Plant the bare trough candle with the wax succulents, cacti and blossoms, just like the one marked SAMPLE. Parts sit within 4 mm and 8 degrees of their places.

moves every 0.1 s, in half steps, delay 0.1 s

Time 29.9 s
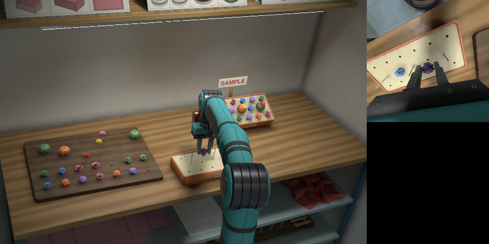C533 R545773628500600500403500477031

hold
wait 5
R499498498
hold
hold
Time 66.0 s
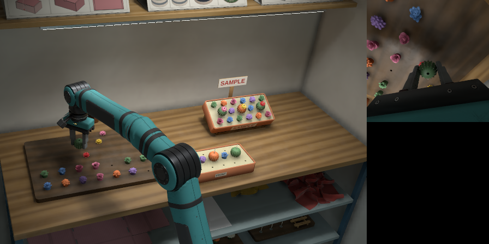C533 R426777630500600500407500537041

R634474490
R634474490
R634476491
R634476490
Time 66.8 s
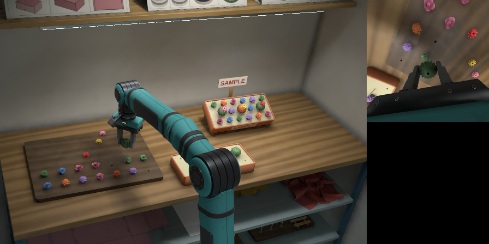C533 R472769627500600500407500537041

R634476490
R634474490
R634474490
R634476490
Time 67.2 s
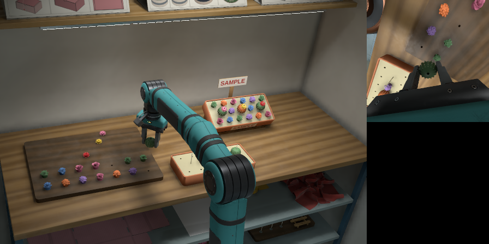C533 R495765626500600500407500537041

R634476490
R634476490
R630476491
R616488493
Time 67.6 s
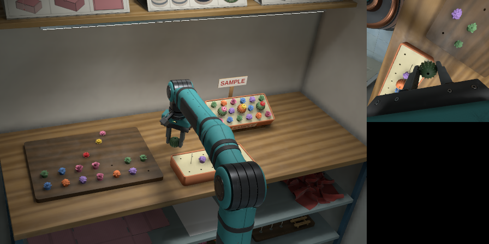C533 R518761624499600500407499537041

R594502493
R561520495
R529528497
R507522497
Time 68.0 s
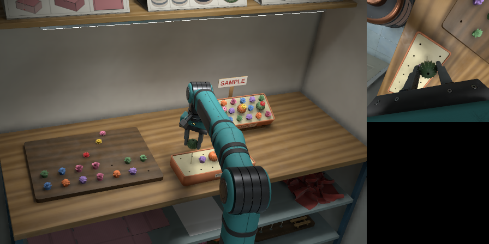C533 R533762623499600500407499537041

hold
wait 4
R499498498
hold
hold
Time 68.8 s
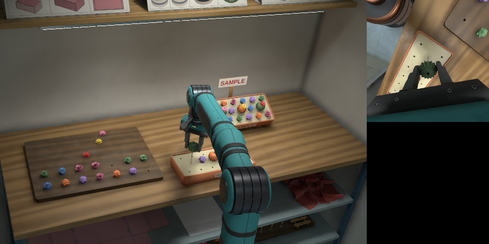C533 R533765623500600500407500537041

R499502498
R499506498
R499510498
R499510496
R499512496
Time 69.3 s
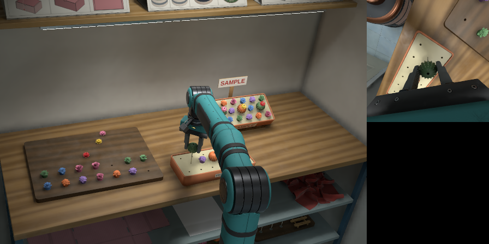C533 R533766623500600500407500537041

R499512498
R499512498
R500508500
hold
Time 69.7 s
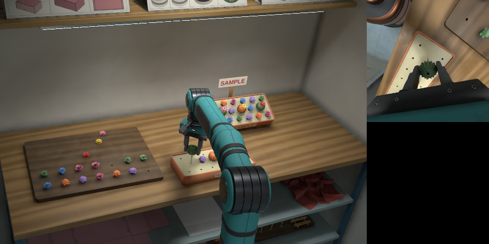C533 R533769623500600500407500537041

hold
R501498497
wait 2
R499510498
R499524498
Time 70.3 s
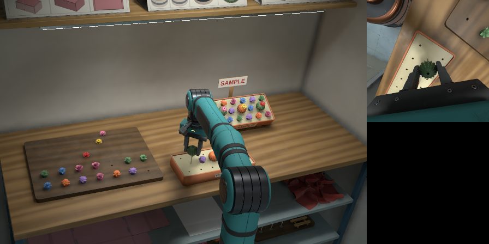C533 R533769623500600500407500537041

R499536498
R501540497
R501540497
R501536497
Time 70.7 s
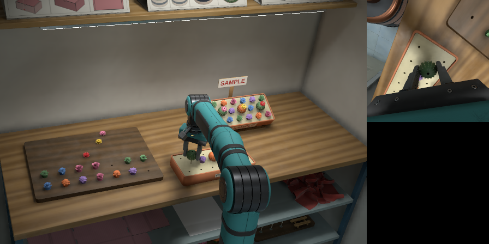C533 R533776623500600500407500537041

R499530498
R499524498
hold
hold
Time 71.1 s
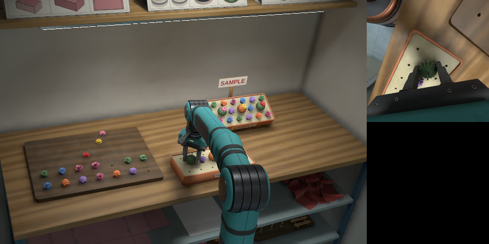C533 R533781623500600500407500537041

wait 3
R502500499500500500508
hold
hold
R499498498
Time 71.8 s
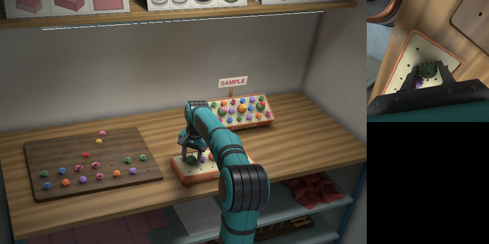C533 R533782623500600500407500537049

hold
hold
R499478498
R499456498
R499422498
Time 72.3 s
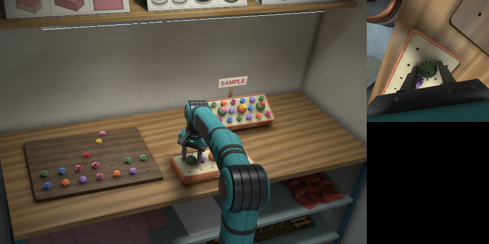C533 R533780623500600500407500537049

R495398498500500500497
R470394499500498500500
R437406504500494500497
R403442506500488500500
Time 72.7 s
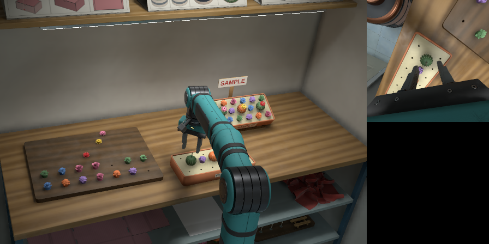C533 R530764623500600500407500537043

R383476509500482500497
R373506508498480501500
R372518507500480500500
R371524507501480502500
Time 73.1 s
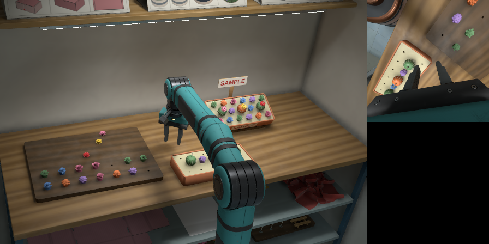C533 R510760625501600500404501527040

R372526507501478502500
R373526509500478502500
R373528509500478502497
R372526509500480502500
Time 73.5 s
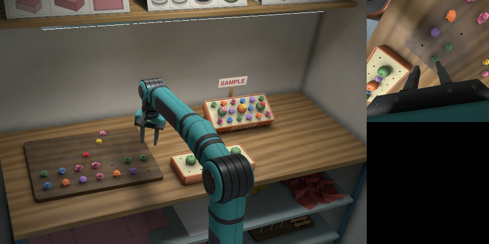C533 R488765627501600500401501514040

R372528508500480502500
R372528508500480502500
R372528508500478502500
R372526508500478502500
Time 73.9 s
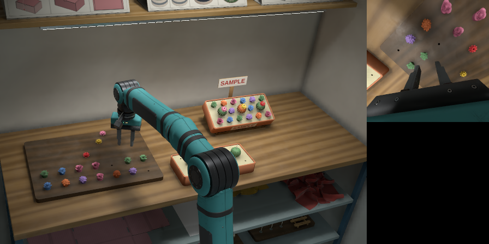C533 R465770629500600500400500502037

R374526508500480500500
R376526508500482500500
R379526508500484502500
R395532507500488502500
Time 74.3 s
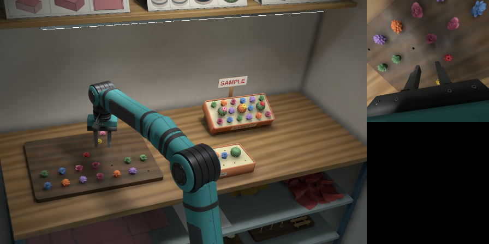C533 R443775630501600500401501490037

R417538506
R451540503
R478536501
R496522497
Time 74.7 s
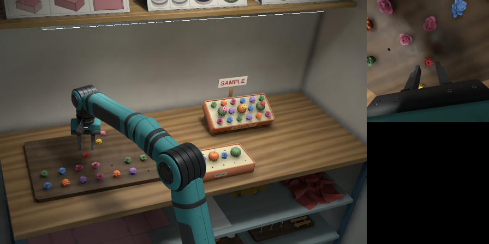C533 R429782632500600500401500486037

hold
R502500498
hold
hold
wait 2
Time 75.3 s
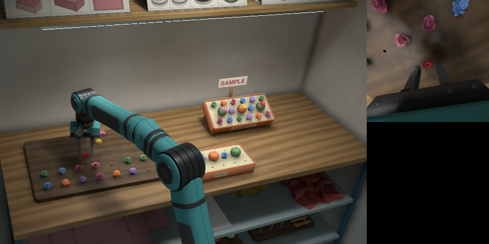C533 R429785631500600500401500486037

R504496499
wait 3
R504504501
R504512501
R504518501
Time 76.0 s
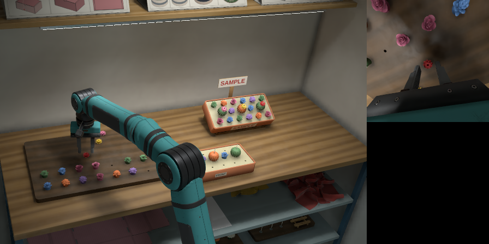C533 R429785632500600500401500486037

R502520498500500500497
R502518498
R502514498500500500497
R502508498
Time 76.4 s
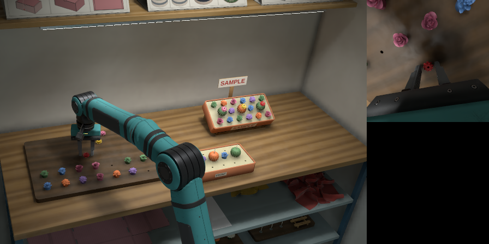C533 R429788632500600500401500486034

R502502498500500500497
hold
R502496498500500500497
hold
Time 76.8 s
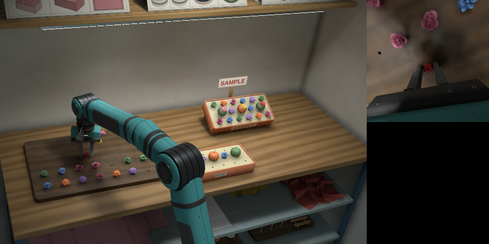C533 R429790632500600500401500486028

R502496498500500500497
hold
R502496498500500502497
hold
hold
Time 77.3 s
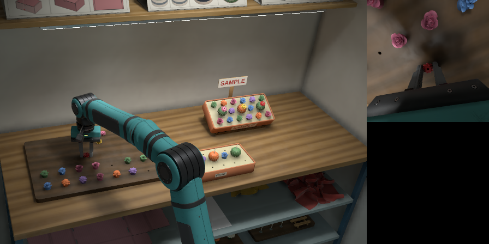C533 R429790632500600500401500486026

hold
R504478499
R512458500
R548448503
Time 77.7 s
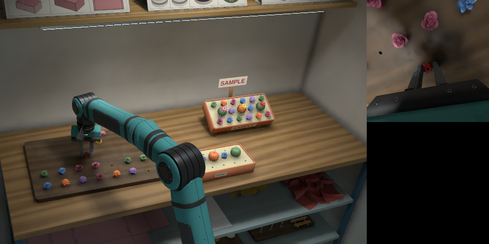C533 R429788632500600499401500486026

R588454507
R620464507
R634470509
R636474507
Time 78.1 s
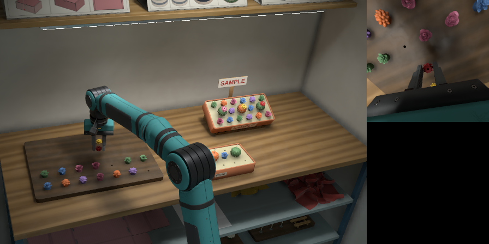C533 R444781633499600500401499486026

R638476508
R638476510
R638474510
R638474510
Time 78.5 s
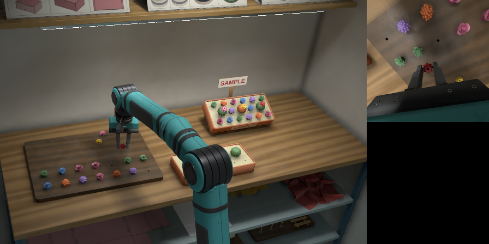C533 R468777635499600500401499486026

R638474508
R638476508
R638476508
R638476510
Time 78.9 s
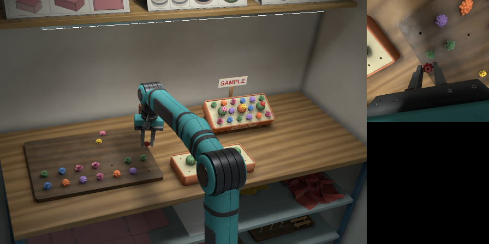C533 R492773636499600500401499486026

R638476510
R638474510
R638474510
R638476508
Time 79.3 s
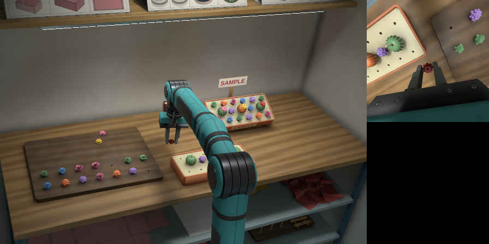C533 R515769638499600500401499486026

R636476507
R636476507
R636476509
R636478509
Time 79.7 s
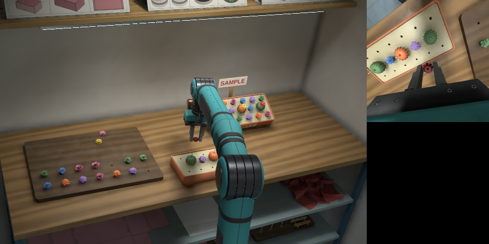C533 R539766640499600500401499486026

R636478509
R636478509
R634482509
R620492507
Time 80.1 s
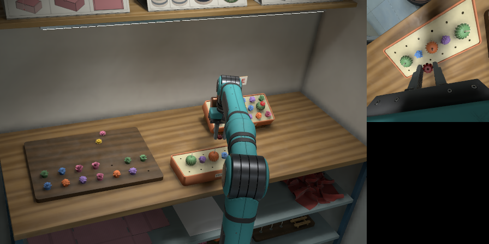C533 R563762642499600500401499486026

R600506506
R562520503
R528528500
R506522499
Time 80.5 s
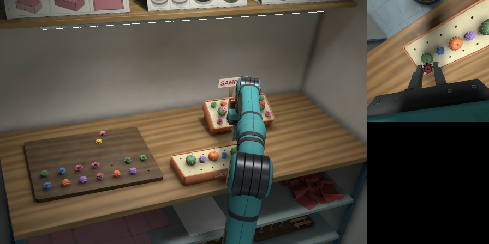C533 R579764643499600499401499486026

hold
R498502498
hold
hold
hold
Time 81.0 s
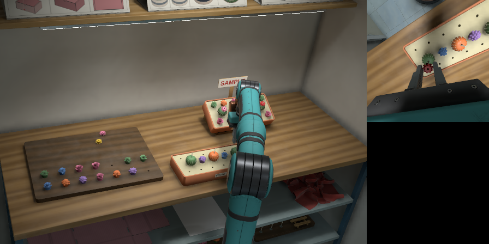C533 R580766643499600500401499486026

hold
R496498497
R495498495
hold
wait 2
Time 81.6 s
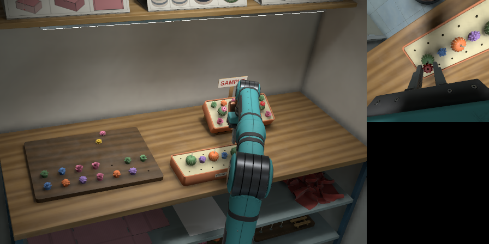C533 R579767643499600500401499486026

hold
R498500498
R498506498
R498510498
R498512500
R500510500
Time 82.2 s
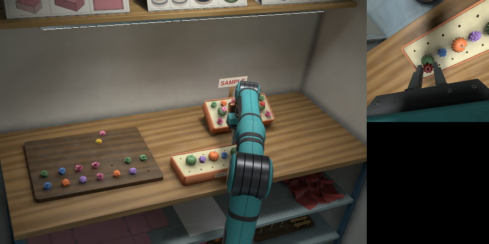C533 R579768643499600499401499486026

R500510498
R498512498
R499512496
R498512498
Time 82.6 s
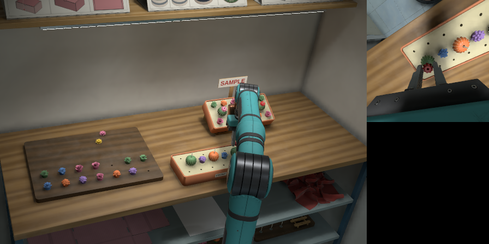C533 R579770643499600500401499486026

R498512498
R498512498
R498512498
R498510498
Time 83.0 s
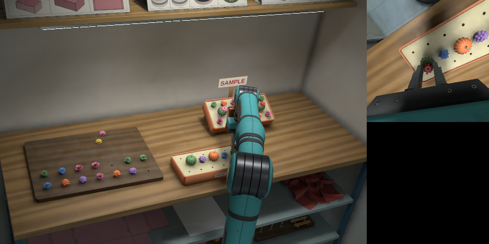C533 R579773643499600500401499486026

hold
hold
hold
R500498498500500498508
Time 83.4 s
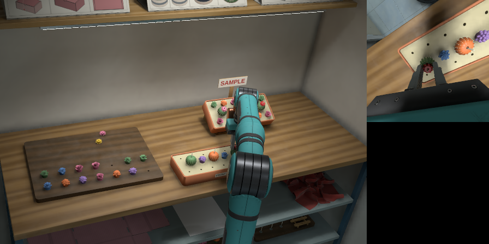C533 R579774643499600500401499486026

hold
hold
hold
R498476498
R494454497
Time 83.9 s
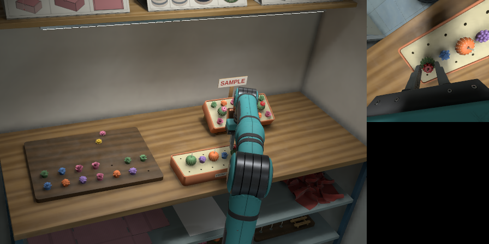C533 R579774643500600500401500486034

R480424499
R459412502502500500504
R422432505
R390464506
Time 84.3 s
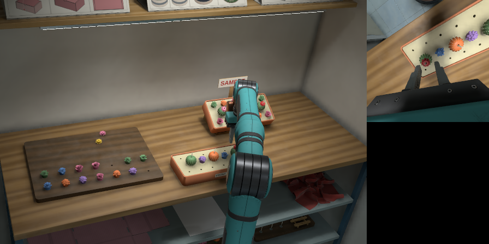C533 R576764643500600500401500486037

R369494510
R363508511
R363514511
R365516511
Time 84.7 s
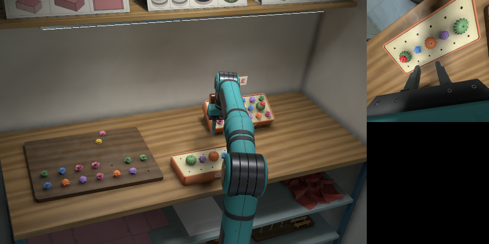C533 R556761645501600500401501486038

R365518511
R365518511500500502500
R363518511
R363518511
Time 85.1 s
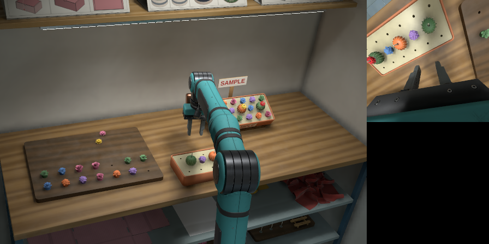C533 R533764648501600500401501486038

R365518511
R365518511
R365516511
R365518511
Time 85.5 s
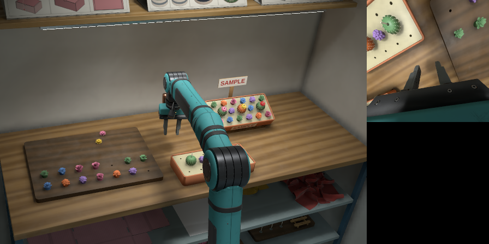C533 R509767650500600500401500486038

R365518511
R365518511
R365518511
R367518511
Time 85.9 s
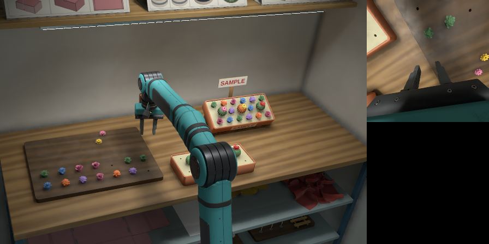C533 R485771652500600500401500486038

R367518511
R367516511
R367516511
R369518510
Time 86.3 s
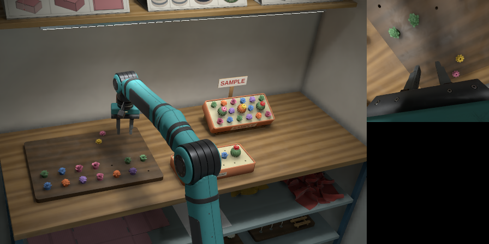C533 R461774654500600500401500486038

R385526510
R406532507
R443536504
R476536501
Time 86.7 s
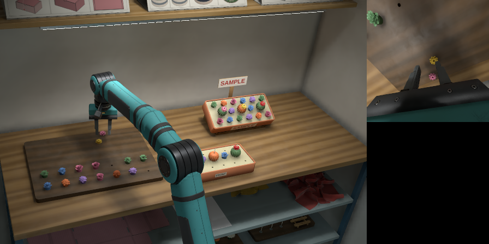C533 R440779656500600500401500486038

R496524499
hold
hold
hold
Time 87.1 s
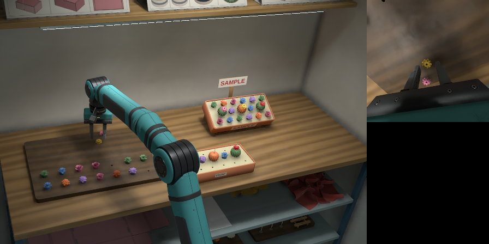C533 R437784657500600500401500486038

hold
hold
hold
R506496499
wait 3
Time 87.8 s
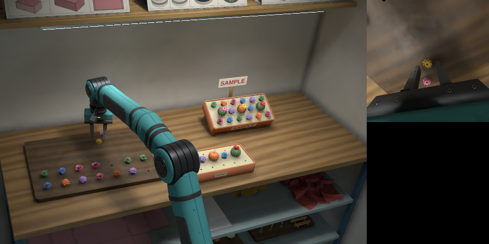C533 R438784657500600500401500486038

R504504499
R505512497
R505520497
R505520497500500500497
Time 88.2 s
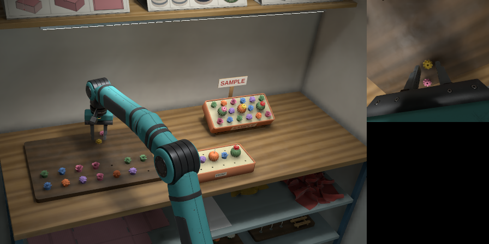C533 R438786656500600500401500486038

R502518498
R502514498500500500497
R502508498500500500497
R502502498500500500497
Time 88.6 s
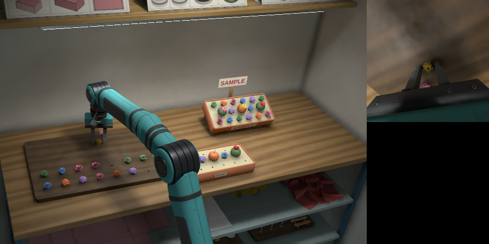C533 R438790656500600500401500486032

R502496498500500500497
R502496498500500500497
R502496498500500500497
R502496498500500500497
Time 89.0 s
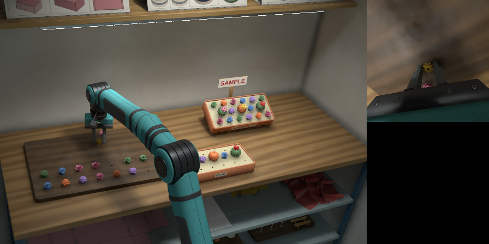C533 R438790656500600500401500486026

R502496500500500500497
hold
R502498498500500500497
hold
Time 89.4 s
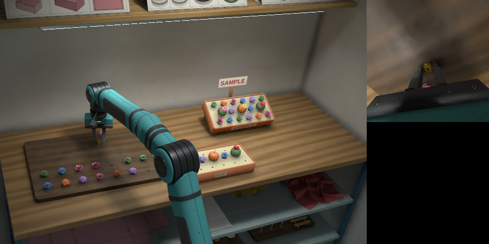C533 R438790656500600500401500486025

hold
R502496498502500502497
hold
hold
R502498500500500500500
